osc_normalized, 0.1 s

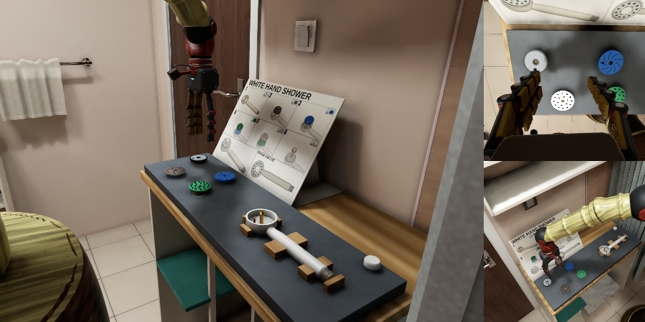R 600 428 142, -1 -2 -100, 0 -100 2, 74. Camera 134 -407 422, 55 75 -36, 81 -58 2

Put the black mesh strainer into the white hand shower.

[0.019, 0.092, -0.061, 0.000, 0.000, 0.000, -0.12]
